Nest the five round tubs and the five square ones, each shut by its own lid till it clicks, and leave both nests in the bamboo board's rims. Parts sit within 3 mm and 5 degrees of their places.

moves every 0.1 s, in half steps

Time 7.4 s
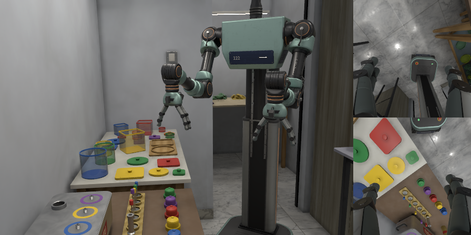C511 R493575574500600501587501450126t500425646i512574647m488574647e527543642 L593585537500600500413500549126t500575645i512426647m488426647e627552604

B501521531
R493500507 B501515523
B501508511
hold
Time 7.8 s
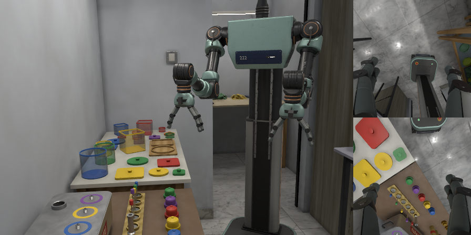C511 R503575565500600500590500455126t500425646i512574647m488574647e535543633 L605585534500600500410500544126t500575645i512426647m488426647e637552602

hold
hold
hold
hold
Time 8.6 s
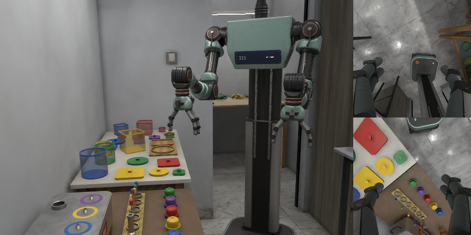C511 R501580569500600500582500442111t500435646i512563647m488563647e534545636 L609588539500600500410500544111t500565646i512436647m488436647e640554606

R485556550500554500500t500508499i500490499m500490499 L557532574t500492500i500511500m500511500
R487564550500558500500t500506500i500489500m500489500 L565528581t500494500i500511500m500511500
R487568548500562502500t500506500i500488500m500488500 L570520585t500494500i500511500m500511500
R488570540500560502500t500506500i500488500m500488500 L568508583t500494500i500511500m500511500
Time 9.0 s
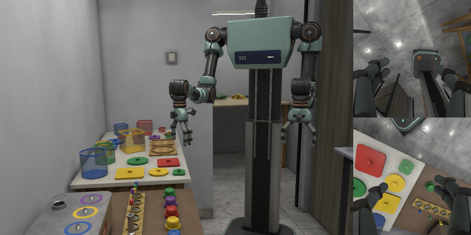C511 R498595579500600501548501412089t500444646i512550647m488550647e533550648 L623594557500600500410500545090t500557646i512449647m488449647e654557624

R491576531498560500500t500507500i500488500m500488500 L567498581t500493500i500511500m500511500
R493576523498560500500t500508500i500488500m500488500 L565486579t500492500i500511500m500511500
R496572517500556500500t500509500i500488500m500488500 L561478576t500492500i500511500m500511500
R499556510500544500500t500509500i500488500m500488500 L549478561t500491500i500512500m500512500
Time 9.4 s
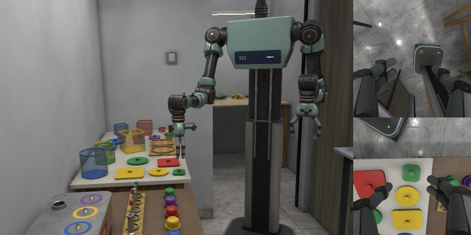C511 R496612584500600500507500400065t500453646i512535647m488535647e533552654 L637590574500600500410500545068t500547646i512463647m488463647e674554639

R501538508500528500500t500509500i500488500m500488500 L533484541t500491500i500512500m500512500
R498520504500516500500t500509500i500488500m500488500 L516490520t500491500i500512500m500512500
Rt500512500i500495500m500495500 Lt500489500i500506500m500506500
Rt500512500i500495500m500495500 Lt500488500i500505500m500505500
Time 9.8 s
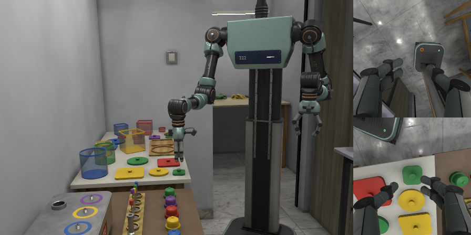C511 R496616584500600500496500400044t500464646i512524647m488524647e533552654 L640589578500600500410500545046t500537646i512474647m488474647e682551641

Rt500512500 L500500502t500487500
Rt500503499i500496499m500496499 Lt500493498i500508498m500508498
Rt500512496i500489497m500489497 Lt500496500i500501500m500501500
R502496504t500502500i500499500m500499500 L502498504t500498500i500499500m500499500
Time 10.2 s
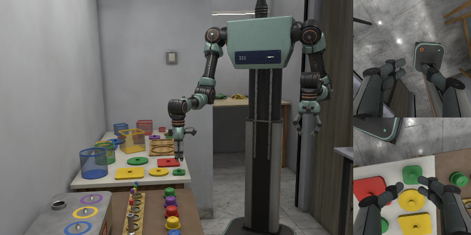C511 R496615584500600500496500400022t500477644i512517645m488517645e533552654 L640589578500600500410500544030t500526646i512479646m488479646e682551642

R502496504t500509498i500495499m500495499 L502498504
Rt500498501i500504501m500504501
Rt500499501i500504501m500504501
hold
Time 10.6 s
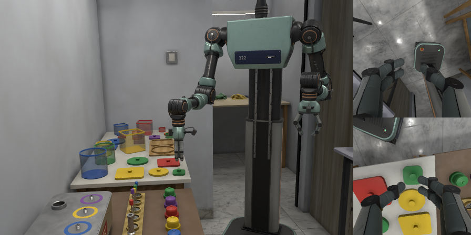C511 R496615584500600500497500400025t500478645i512520646m488520646e533552655 L640589578500600500410500545031t500525646i512477647m488477647e683551642

hold
R500520502
R498544502
R498552500
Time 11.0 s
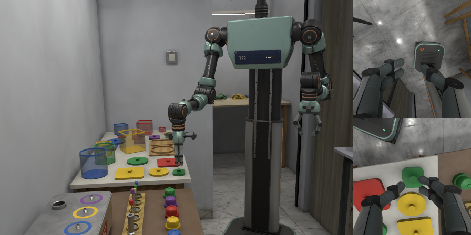C511 R496622584500600501497501400027t500477645i512521646m488521646e533552654 L640589578500600500410500544031t500525646i512477647m488477647e683551642

R498550500498500502500
R498538500
R500524500
R502512502
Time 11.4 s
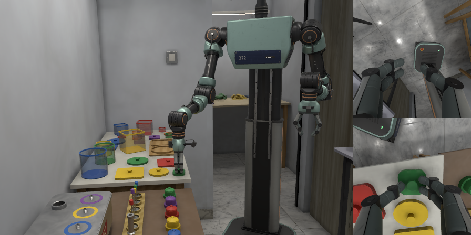C511 R495629584499600500497500400027t500477645i512521646m488521646e533552652 L640589578500600500410500544031t500524646i512477647m488477647e683551642

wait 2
Rt500500501i500501501m500501501
Rt500503501i500497501m500497501
Rt500511500i500490500m500490500 L500498502
R500506502t500512496i500491497m500491497
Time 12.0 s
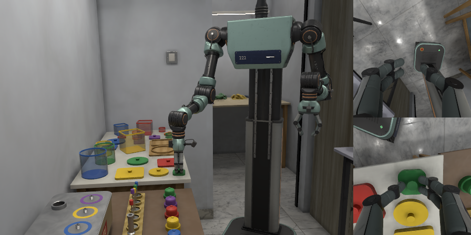C511 R495629584499600500497500400022t500480646i512518647m488518647e533552652 L640589578500600500410500544031t500524646i512477647m488477647e683551642

R500506502t500525488i500481492m500481492
Rt500530483i500477489m500476488
Rt500528485i500479491
R502504504t500527485
hold
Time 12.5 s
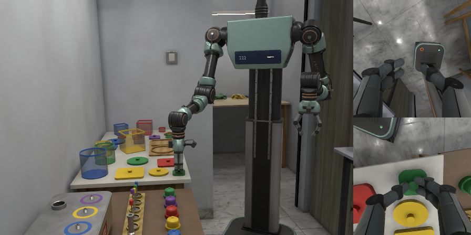C511 R495629584499600500497500400010t500486644i512511645m488514645e532551652 L640589578500600500410500544031t500525646i512477647m488477647e683551642

hold
hold
R503488508
R504470516
R508454537498502500500
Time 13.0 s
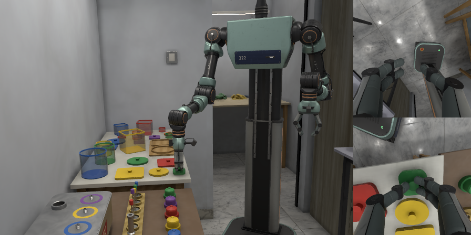C511 R496627585499600500497500400009t500486644i512512645m488514645e533552654 L640589578500600500410500544031t500524646i512477647m488477647e683551642

R515448565498506500500
R522450588498506500500
R525456598498506498500
R525462600498506498500
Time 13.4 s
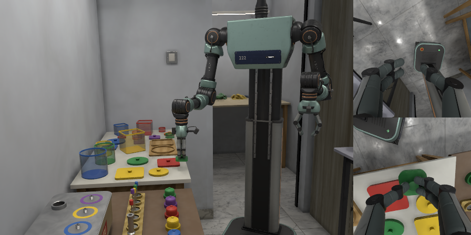C511 R500616602499600498492498400009t500486644i512512645m488514645e536556675 L640589578500600500410500544031t500524646i512477647m488477647e683551642

R523466594498506500500
R519472576
R514482551500502500500
R507490525
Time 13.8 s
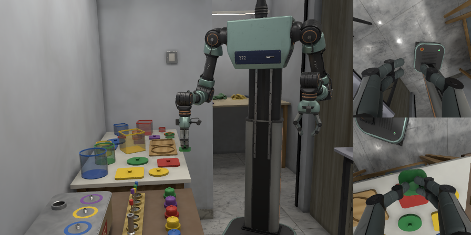C511 R504611618499600496489496401009t500486644i512512645m488514645e536554694 L640589578500600500410500544031t500524646i512477647m488477647e683551642

R503496508
hold
hold
hold
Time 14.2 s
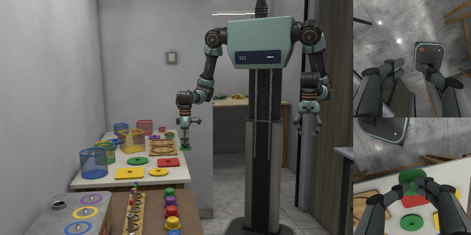C511 R504610619499600497489496401009t500486644i512512645m488514645e535554695 L640589578500600500410500544031t500524646i512477647m488477647e683551642

hold
R500500502
hold
R498500500
hold
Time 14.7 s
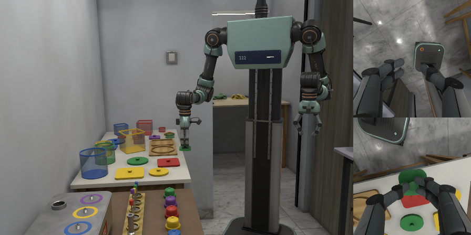C511 R504611619499600497489497401009t500486644i512512645m488514645e535554695 L640589578500600500410500544031t500524646i512477647m488477647e683551642

hold
hold
R502498502 B500498497
B501495490
B503490479
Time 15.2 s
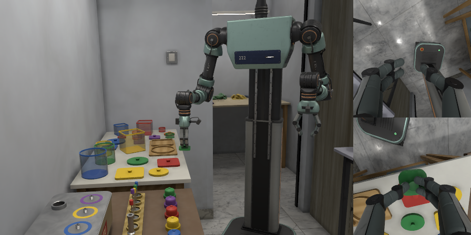C511 R503610621499600497488497401009t500486644i512512645m488514645e535554696 L638589578500600500411500546031t500524646i512477647m488477647e681551641

Rt500526486i500480490m500476489 B504484467
B505478456
B506475448
B507471440
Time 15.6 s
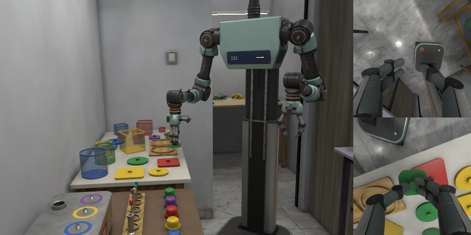C511 R489610637498600497475497403009t500486644i512511645m488514646e530554707 L618589577500600500418500557031t500524646i512477647m488477647e669551635

B507468433
B507465427
B507463423
B507463424
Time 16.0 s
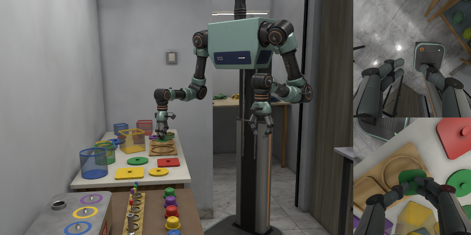C511 R471610668498600497455497411009t500486644i512511645m488514646e527554728 L584589582500600500432500573031t500524646i512477647m488477647e646551627

B508463423
B507464426
B507465428
B507469435
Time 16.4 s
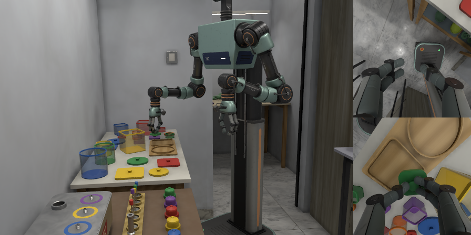C511 R460611706497600498436497423009t500486644i512511645m488514646e528554751 L550589596500600500450500587031t500524646i512477647m488477647e621551625

B506472441
B505476450
B504481460
B504486469
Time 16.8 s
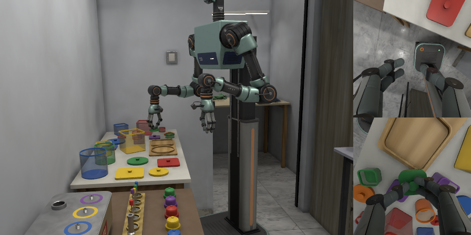C511 R458611732497600498424496435009t500486644i512511645m488514646e532554766 L529589610500600500465500594031t500524646i512477647m488477647e604551627

B503490479
hold
hold
hold
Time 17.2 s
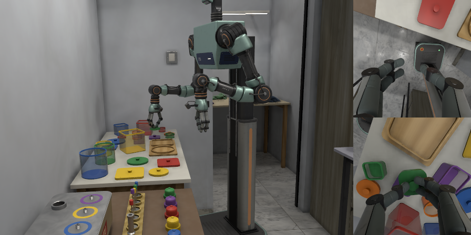C511 R457611739497600498422496437009t500486644i512511645m488514646e533554770 L524589614500600500468500595031t500524646i512477647m488477647e600551628

hold
hold
hold
R513504507
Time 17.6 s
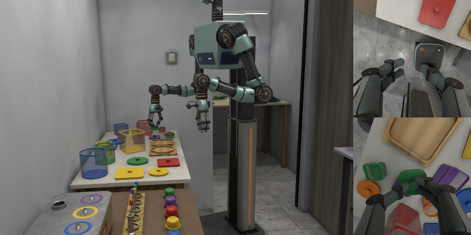C511 R458610738497600498422497437009t500486644i512511645m488514646e533554769 L525589613500600500468500595031t500524646i512477647m488477647e600551628

R525508511500502500500
R538512514
R544514517500502500500
R538510516t500525487i500479489
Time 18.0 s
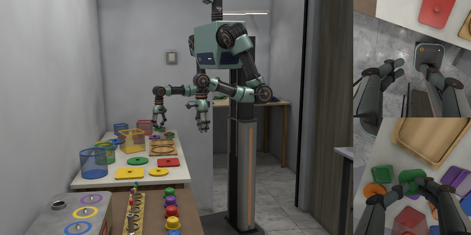C511 R465613741497600498421497438009t500486644i512511645m488514646e540552774 L525589613500600500468500595031t500524646i512477647m488477647e600551628

R525508511498502500500
R513504505
hold
hold
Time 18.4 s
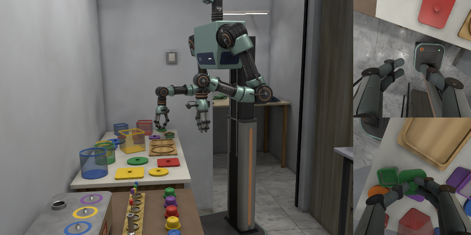C511 R468614742497600498421496439009t500486644i512511645m488514645e542550776 L525589613500600500468500595031t500524646i512477647m488477647e600551628

R502500500
R504498502
R520496514502502500500
R535496526504502500500
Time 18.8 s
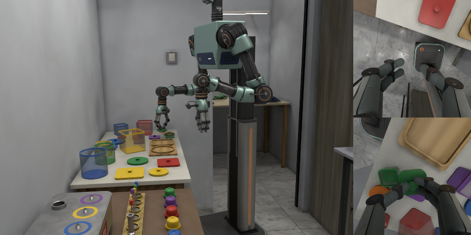C511 R470614743497600498420497440009t500486644i512511645m488514645e543550778 L525589613500600500468500595031t500524646i512477647m488477647e600551628

R550498537504502500500
R557502540504504500500
R544520533
R524536517502502500500
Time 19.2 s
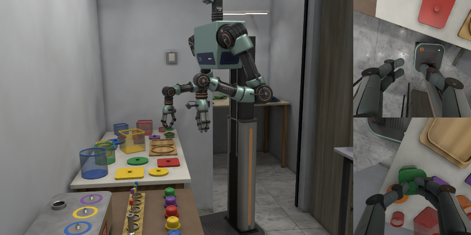C511 R480616751497600501419498441009t500486644i512511645m488514645e551543787 L525589613500600500468500595031t500524646i512477647m488477647e600551628

R511532507
R504524500
R500518500
R500516500
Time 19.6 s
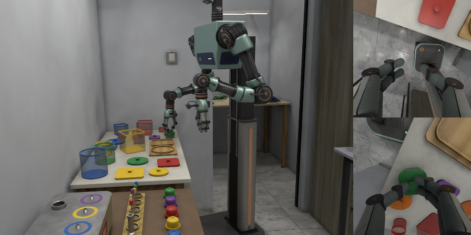C511 R481622752498600502419499442009t500486644i512511645m488514645e552544784 L525589613500600500468500595031t500524646i512477647m488477647e600551628

hold
hold
hold
R500506500
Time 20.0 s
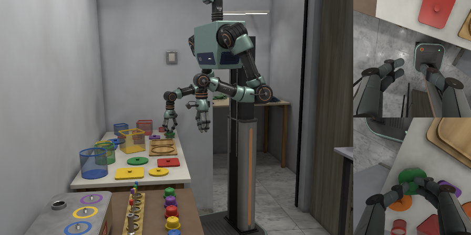C511 R482623752497600502419499442009t500486644i512511644m488514645e552544784 L525589613500600500468500595031t500524646i512477647m488477647e600551628

R500512500
R500516500
R500520500t500527484i500481491m500478490
R500524500
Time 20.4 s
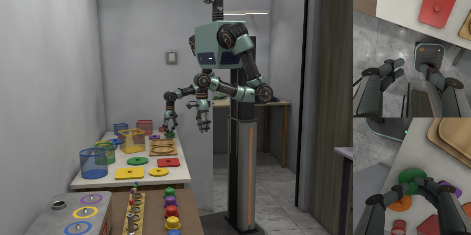C511 R482624752497600502419499441009t500486643i512511644m488514645e552545783 L526589613500600500468500595031t500524646i512477647m488477647e600551628

R500528500
R500528500
hold
hold
R500516502
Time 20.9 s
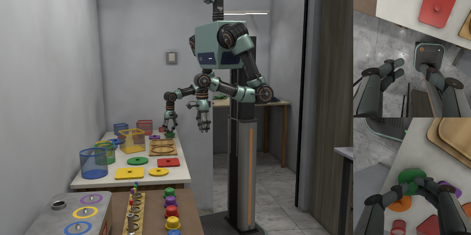C511 R481624752497600502419499441009t500486643i512510644m488513645e552545783 L526589613500600500468500595031t500524646i512477647m488477647e600551628

R500502502
R500486500500504500500
R496470498500506500500
R487454491500512500500t500526486m500477489
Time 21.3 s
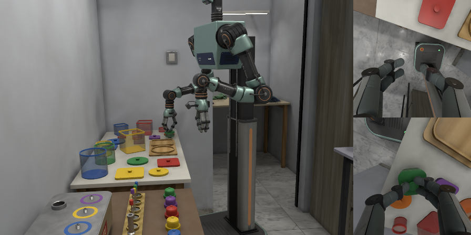C511 R481620752498600502417499444009t500487643i512511645m488514646e552544785 L525589613500600500468500595031t500524646i512477647m488477647e600551628

R472448483500516500500
R448454470500522500500
R427464458500526500500
R416472453502526500500
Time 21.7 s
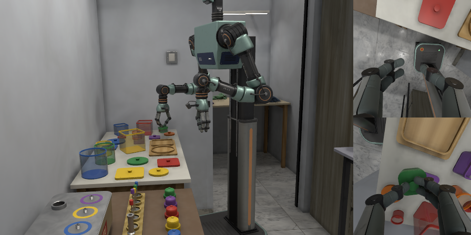C511 R468611745498600502409499460009t500487643i512511645m488514646e543549779 L525589613500600500468500595031t500524646i512477647m488477647e600551628

R414476451502526502500
R416478451500526502500
R418480453500526500500
R416486455500526502500
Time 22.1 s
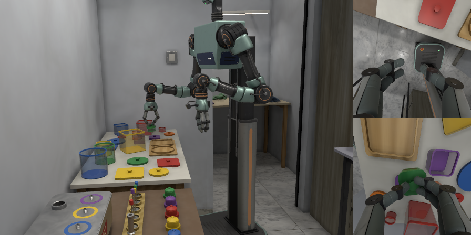C511 R451607735498600503403499476009t500487643i512511645m488514646e526556762 L525589613500600500468500595031t500524646i512477647m488477647e600551628

R423492456500524502500
R444494466500518502500
R463496478500512502500
R483498490
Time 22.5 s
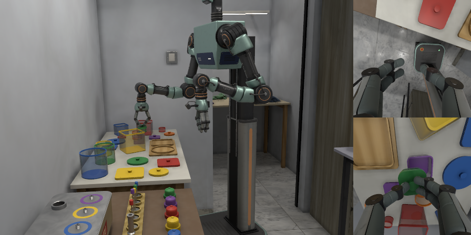C511 R437606727498600504400498491009t500487643i512511645m488514646e514555751 L525589613500600500468500595031t500524646i512477647m488477647e600551628

R496498498
hold
hold
hold
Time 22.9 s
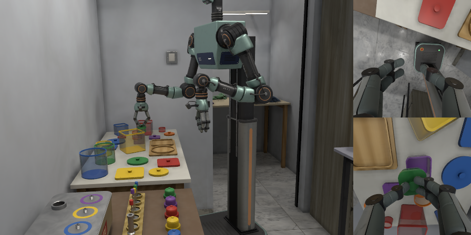C511 R437606728497600504400498491009t500487643i512511645m488514646e513555751 L525589613500600500468500595031t500524646i512477647m488477647e600551628

R488502487498502504500t500525487i500479490m500476488
R477510476497502506500
R482528480497500506500
R491544491499500506500
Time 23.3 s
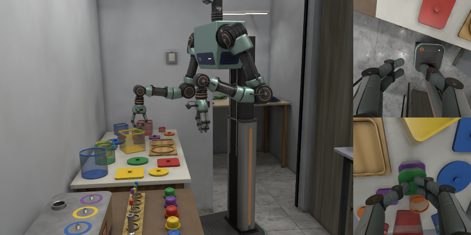C511 R433610724494600502401494492009t500487643i512511645m488514646e512555748 L525589613500600500468500595031t500524646i512477647m488477647e600551628

R498546498
R500538500
R502530502
R502526502
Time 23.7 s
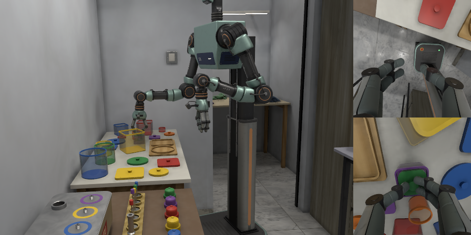C511 R432619724493600502401493492009t500486643i512511645m488514646e512555746 L525589613500600500468500595031t500524646i512477647m488477647e600551628

R502524500
R502520500
R502510500
R502502502
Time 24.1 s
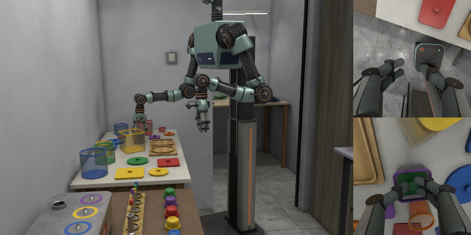C511 R432622723493600502401493492009t500487643i512511645m488514646e512555746 L525589613500600500468500595031t500524646i512477647m488477647e600551628

hold
hold
Rt500514494i500489495m500487495
R502496500t500499500i500499500m500499500
Rt500499500i500501500m500501500
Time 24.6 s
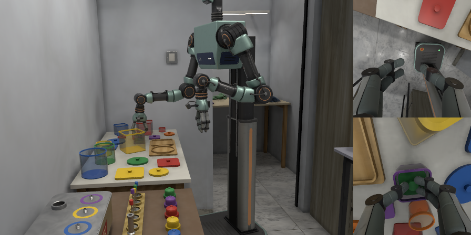C511 R432622723493600502401493492013t500484644i512512645m488515646e512555746 L525589613500600500468500595031t500524646i512477647m488477647e600551628

Rt500498500i500502500m500503500
R502498502i500502500
R502496502t500499500
R502494502t500499499i500501499
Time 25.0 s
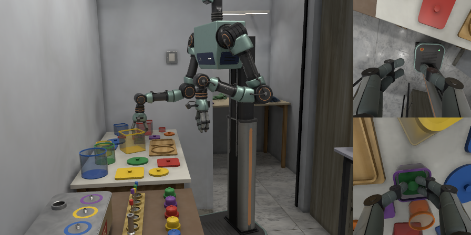C511 R432622724493600502401493492016t500483644i512514645m488518646e512555746 L525589613500600500468500595031t500524646i512477647m488477647e600551628

R500490500t500499500i500503500m500501500
R500476500t500498501i500504501m500502500
R500460500t500497501i500504501m500502500
R502454502t500497501i500503501m500502500
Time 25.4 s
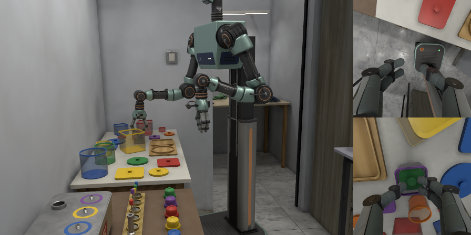C511 R432616723493600502401493492021t500480644i512518646m488519646e512555747 L525589613500600500468500595031t500524646i512477647m488477647e600551628

R502458502t500498501i500503501
R502474500
hold
hold
hold
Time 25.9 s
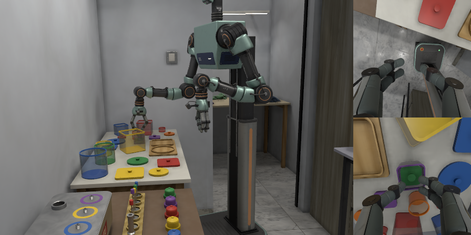C511 R432612723493600502401493492025t500479645i512520647m488520646e512555747 L525589613500600500468500595031t500524646i512477647m488477647e600551628

R502498502
R504498504t500497500i500503500m500503500
R516500518
R530502537498500498500t500497500
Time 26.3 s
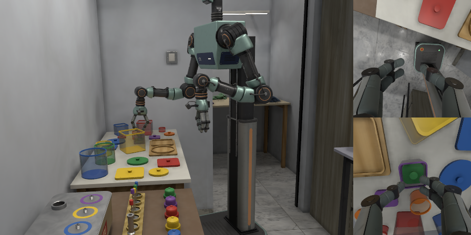C511 R434612726493600502401493492029t500476645i512523647m488522646e514555749 L525589613500600500468500595031t500524646i512477647m488477647e600551628

R547506559498500496500
R559510576499502494500
R566514583499502494500
R563520579497502494500
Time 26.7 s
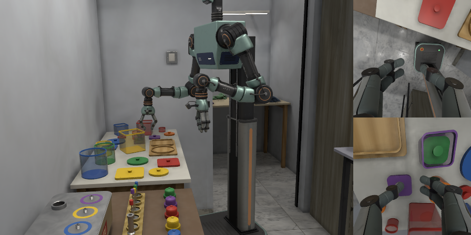C511 R446614740496600501400496493031t500475645i512523647m488523646e523554766 L525589613500600500468500595031t500524646i512477647m488477647e600551628

R554532566497502494500
R542544554
R525550529500500496500
R511550511
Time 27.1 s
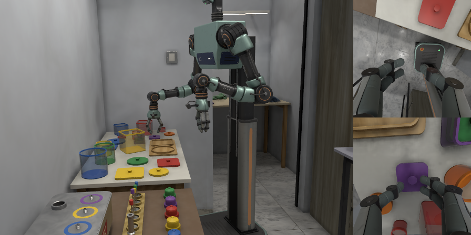C511 R455625752500600500400500494031t500475645i512523647m488523646e529551777 L525589613500600500468500595031t500524646i512477647m488477647e600551628

R502540502
R500526498
R502512498
hold
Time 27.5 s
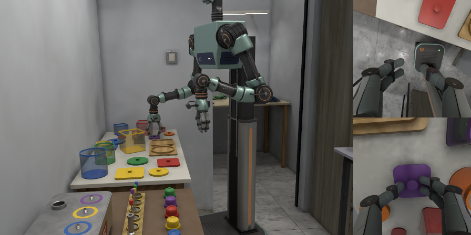C511 R455629751500600500400500494030t500476645i512523646m488523646e528552775 L525589613500600500468500595031t500524646i512477647m488477647e600551628

hold
Ri500501500m500501500
R502504502t500503500i500497500m500497500
Rt500511500i500489500m500489500
hold
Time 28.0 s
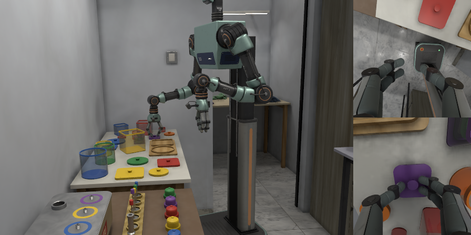C511 R455629751500600500400500494021t500480646i512518647m488518646e528552775 L525589613500600500468500595031t500524646i512477647m488477647e600551628

Rt500503500i500499500m500499500
R500506502t500511495i500491497m500492497
Rt500522489i500483493m500484493
Rt500529483i500476489m500478489
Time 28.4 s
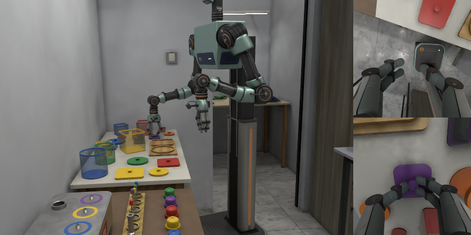C511 R455629751500600500400500494010t500486644i512514645m488512645e528552775 L525589613500600500468500595031t500524646i512477647m488477647e600551628

Rt500527485i500478490m500481491
Rt500527485i500478490m500481491
R500504502
R500506502
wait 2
R500504502
R500500502
R500486500
